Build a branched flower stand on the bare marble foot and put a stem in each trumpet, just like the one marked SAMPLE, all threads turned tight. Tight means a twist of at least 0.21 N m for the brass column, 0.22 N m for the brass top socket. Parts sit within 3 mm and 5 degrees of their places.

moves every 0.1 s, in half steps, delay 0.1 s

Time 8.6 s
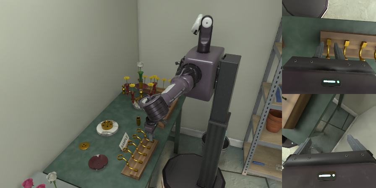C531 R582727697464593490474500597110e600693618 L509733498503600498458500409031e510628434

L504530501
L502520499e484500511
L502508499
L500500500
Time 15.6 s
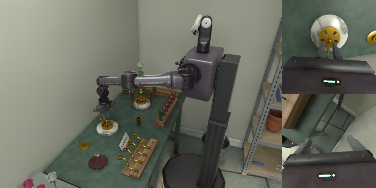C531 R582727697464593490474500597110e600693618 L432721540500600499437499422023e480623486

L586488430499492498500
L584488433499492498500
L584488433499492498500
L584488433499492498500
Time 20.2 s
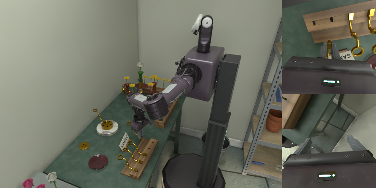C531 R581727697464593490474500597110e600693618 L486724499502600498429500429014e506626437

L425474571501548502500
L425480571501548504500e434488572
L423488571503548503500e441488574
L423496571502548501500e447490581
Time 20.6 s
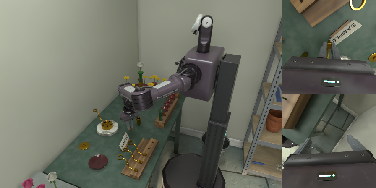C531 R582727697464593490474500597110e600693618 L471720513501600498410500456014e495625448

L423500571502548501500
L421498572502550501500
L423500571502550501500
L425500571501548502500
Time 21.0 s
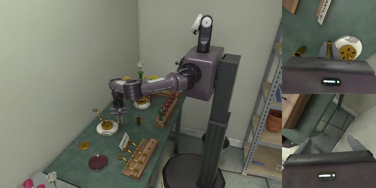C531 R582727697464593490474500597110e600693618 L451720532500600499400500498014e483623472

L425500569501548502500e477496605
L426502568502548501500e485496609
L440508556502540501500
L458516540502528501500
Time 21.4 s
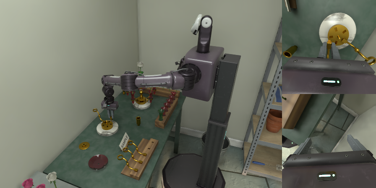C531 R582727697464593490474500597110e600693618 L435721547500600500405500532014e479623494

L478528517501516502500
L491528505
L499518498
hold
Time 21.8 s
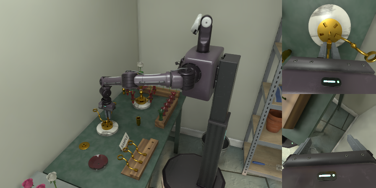C531 R582727697464593490474500597110e600693618 L431727549500600499408500539014e479626500

hold
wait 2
L503498495
hold
hold
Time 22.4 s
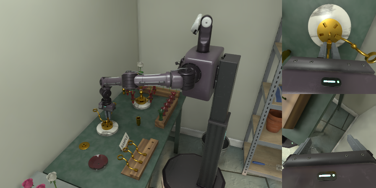C531 R582727697464593490474500597110e600693618 L431727549499600500408500539014e479627500

hold
L501502498
L502508499
L504510499
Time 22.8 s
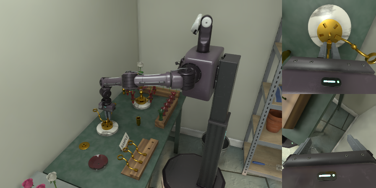C531 R582727697464593490474500597110e600693618 L431728549499600500408500539014e479627500

L503510497
L501512498
L501516498
L503518497
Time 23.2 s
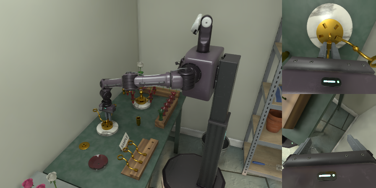C531 R582727697464593490474500597110e600693618 L431732549500600500408500539014e480630502

L501516498
L501510498
hold
hold
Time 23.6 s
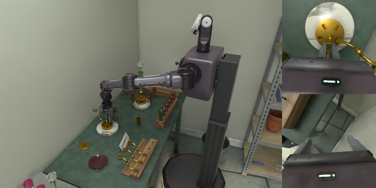C531 R582727697464593490474500597110e600693618 L431734549499600500408500539014e480631503

L503500497500502500510
L503500497500502500509
hold
hold
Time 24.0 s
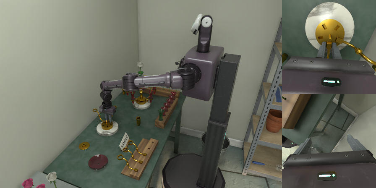C531 R582727697464593490474500597110e600693618 L431734549499600499408500540024e480631503

L501486498
L503464497
L512444486502506499508
L527438465501518498500
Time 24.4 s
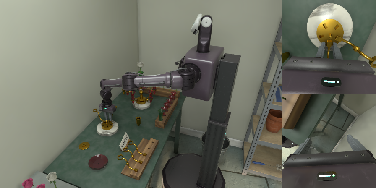C531 R582727697464593490474500597110e600693618 L432727548499600500409500541023e479627498

L543448443499530498500
L559470426499540498500e508466410
L567484417499546498500e516472407
L569488417499548498500e523480410
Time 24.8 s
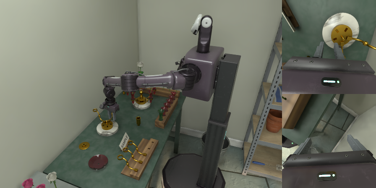C531 R582727697464593490474500597110e600694618 L442720536500600500422500562031e480620483

L569490417499548498500e530484412
L569490417499548498500
L569488417499548498500
L568490415499548498500
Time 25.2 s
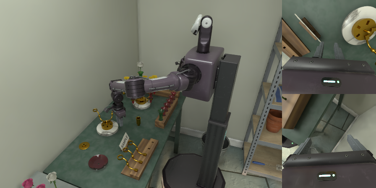C531 R582727697464593490474500597110e600694618 L459717515501600499454501589031e490617456

L568490415499548496500
L569490417499548496500
L569490419501548498500
L568490419501548498500
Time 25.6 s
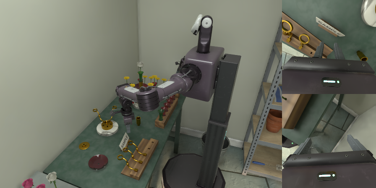C531 R582727697464593490474500597110e600694618 L474715496502600499490501599031e507623436

L567496417499548498500e596536436
L569504417499548498500e599520447
L564520422499544498500e590496458
L556542431499538498500e571480472
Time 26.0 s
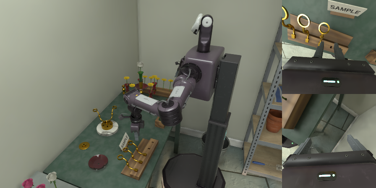C531 R582727697464593490474500597110e600693618 L489717478503600499525500597031e529627424

L545552447499532498500e547482484
L528548467500520500500
L516542483500510500500
L508538491
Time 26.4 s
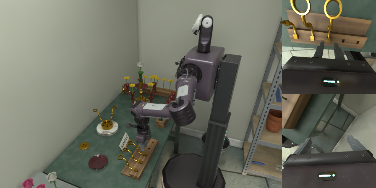C531 R582727697464593490474500597110e600693618 L496728470503600498541500591031e536625421

L505528496
hold
hold
L502498499
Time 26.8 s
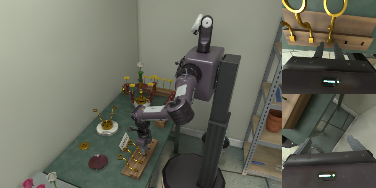C531 R582727697464593490474500597110e600693618 L496731470503600498542500591031e535624422

hold
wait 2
L501500502
hold
hold
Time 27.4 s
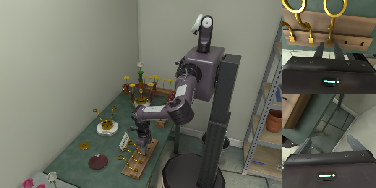C531 R582727697464593490474500597110e600693618 L496731470503600498541500591031e534625422

hold
L502512499
L504528499
L504530499
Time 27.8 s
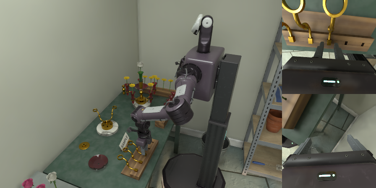C531 R582727697464593490474500597110e600693618 L496735470503600498541500591031e532625422

L502526501
L502514499
hold
L502498499
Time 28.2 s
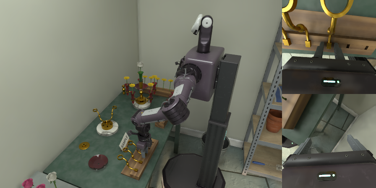C531 R582727697464593490474500597110e600693618 L496738470503600498541500591031e530625423

L502498501500500500477
hold
L500500500
hold
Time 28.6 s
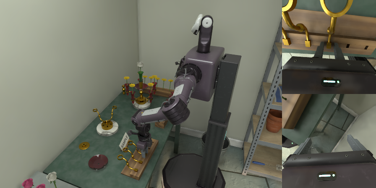C531 R582727697464593490474500597110e600693618 L496738470503600498541500591015e530625423

hold
hold
L502496499
L502478499
L499458502
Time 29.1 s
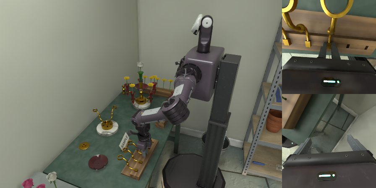C531 R582727697464593490474500597110e600694618 L496736470504600498542500591014e531624423

L486454515501494502500
L468458533501488502500
L448464549500482500500
L433468562500476500500
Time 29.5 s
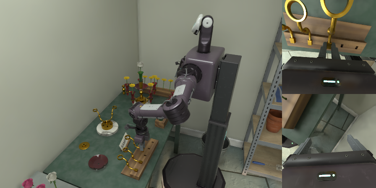C531 R582727697464593490474500597110e600693618 L489727477503600499533500594014e526625425

L430470567501474502500
L432468566501472502500
L432472566501472502500
L430476567501474502500e424494558
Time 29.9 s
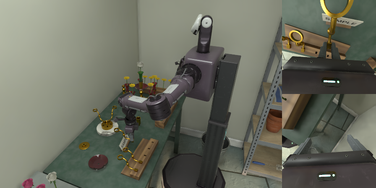C531 R582727697464593490474500597110e600694618 L473721491503600500513500599014e509626434

L428486567501474502500e425490564
L428494567501472504500e429494569
L427498570499472504500e437496575
L427498570499472502500
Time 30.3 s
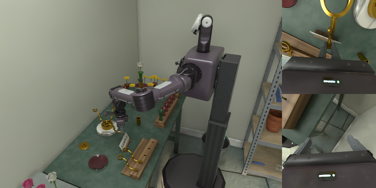C531 R582727697464593490474500597110e600693618 L459720505502600500494500600014e497624445

L428500567501472502500
L430500567501472504500
L428498567501472504500
L428500567499474502500
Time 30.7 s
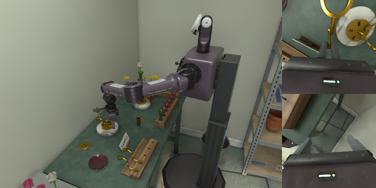C531 R582727697464593490474500597110e600693618 L440720522501600500469500595014e484625469

L428500567499474502500
L430500567501474504500
L447510552501478502500
L464520534499484502500
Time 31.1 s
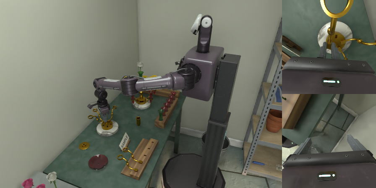C531 R582727697464593490474500597110e600694618 L425722537501600500452500588014e479629492

L481526514
L494526502501498502500
L501516498
hold
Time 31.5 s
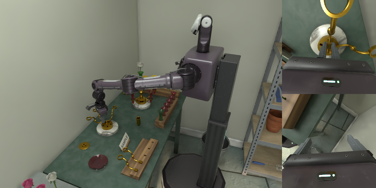C531 R582727697464593490474500597110e600694618 L422727539500600500449500586014e480633499

hold
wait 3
L503496495
hold
hold
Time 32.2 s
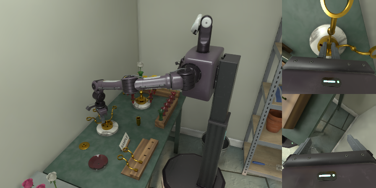C531 R582727697464593490474500597110e600693618 L422727539500600500449500586014e480632498

L504498499
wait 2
L504502499
L504506499
L504510499
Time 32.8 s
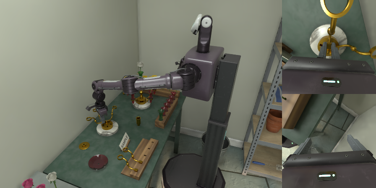C531 R582727697464593490474500597110e600693618 L422728539500600500449500586014e480633499

L504512499
L503514497
L503516497
L504518499
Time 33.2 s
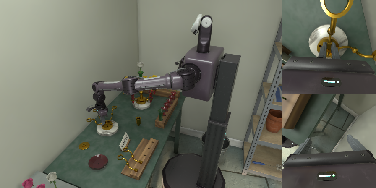C531 R582727697464593490474500597110e600693618 L422731539500600500449500586014e480635500

L504516499
L504508499
hold
L504500499
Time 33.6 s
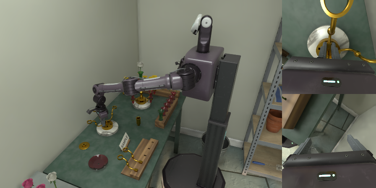C531 R582727697464593490474500597110e600693618 L422734539500600500449500586014e480636501

hold
L504500499500500500510
L504500499500500500509
hold
hold
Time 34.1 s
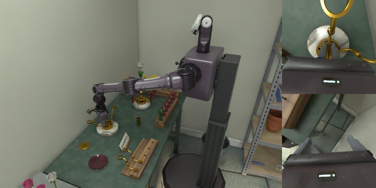C531 R582727697464593490474500597110e600693618 L422734539500600500449500586018e481637502

L503496497
L503476495500498500500
L505456490500496500508
L520446475500484500500e496464447
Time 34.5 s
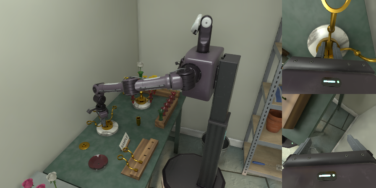C531 R582727697464593490474500597110e600693618 L422731539500600500448500585023e480634499

L537446456500468500500
L552460436500454500500e507472400
L560478423499446498500e518480399
Re496498501 L566488420499442498500e524490401
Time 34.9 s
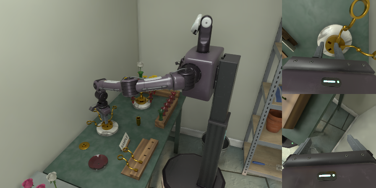C531 R582727697464593490474500597110e600694618 L431721528500600500427500568031e481627476

L566490422499440498500
L566488420499440498500
L568490419499442498500
L566488422499442498500
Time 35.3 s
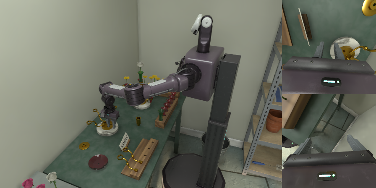C531 R582727697464593490474500597110e600693618 L446719510500600499404501528031e491627454

L566488420499440498500
L566488420498440499500
L564488422498440499500
L564490422499440498500
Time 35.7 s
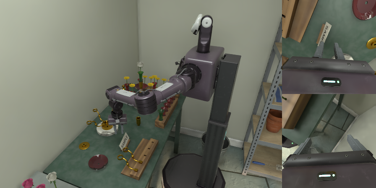C531 R582727697464593490474500597110e600693618 L460716493501600499402501483031e505626437

L566490420499442498500
L566488420498442499500
L564492422498442499500
L565504424498442499500
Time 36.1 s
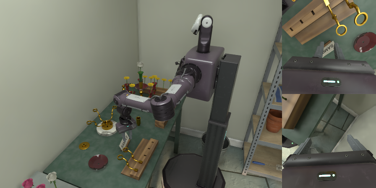C531 R582727697464593490474500597110e600693618 L474714475502600499420501441031e524623425

L563516425498444501500
L553534434498450501500
L545548447500460500500
L529550464500474500500
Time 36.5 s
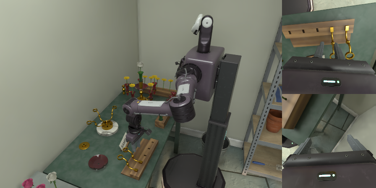C531 R582727697464593490474500597110e600693618 L487720459503600498450500413031e539620421

L515544481498488501500
L508538493498496501500
L504532499500498500500
L502516499
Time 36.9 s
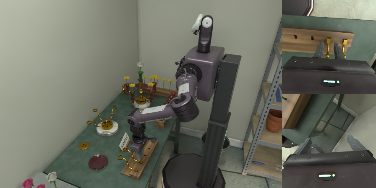C531 R582727697464593490474500597110e599693618 L490730456503600498458500409031e537620421

L504504499
hold
hold
hold
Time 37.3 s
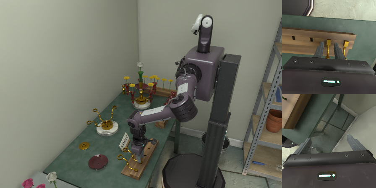C531 R582727697464593490474500597110e599693618 L490731456503600498458500409031e537620421

hold
L500498500
L501498502
L501500502
hold
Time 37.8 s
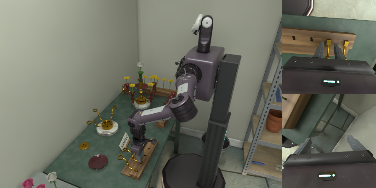C531 R582727697464593490474500597110e599693618 L490731456503600498458500409031e537620421

hold
hold
L502512499
L502526499
L502530501
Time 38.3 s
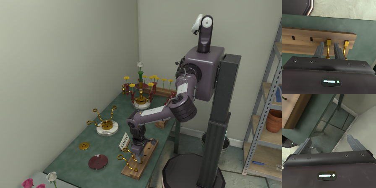C531 R582727697464593490474500597110e599693618 L490733456503600498458500409031e535620422

L502526499500500500477
L502516499
hold
hold
